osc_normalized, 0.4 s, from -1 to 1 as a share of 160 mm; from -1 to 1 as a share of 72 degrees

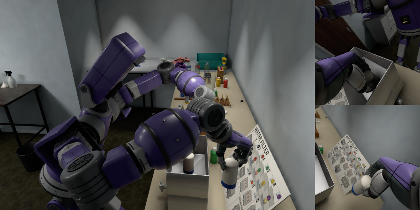R 566 -202 379, 0 0 -100, 87 49 0, 35, tips 14 23 124, 24 72 125, 7 72 125, -10 43 56. L 437 60 251, 0 0 -100, 42 91 0, 38, tips 16 -21 124, 24 -73 126, 6 -74 126, -10 -40 66. Base. Camera 460 -735 818, -17 89 -43, 98 17 -4

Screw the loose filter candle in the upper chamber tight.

[0.000, 0.000, 0.000, 0.000, 0.000, 0.000, 0.59, 0.000, 0.000, 0.000, 0.000, 0.000, 0.000, 0.000, 0.000, 0.000, 0.000, 0.000, 0.000, 0.000, 0.001, -0.002, -0.001, -0.003, -0.597, 0.59, 0.014, -0.145, -0.044, -0.009, 0.075, -0.021, -0.006, 0.072, -0.025, 0.000, 0.000, -0.028, 0.000, 0.000, 0.000]
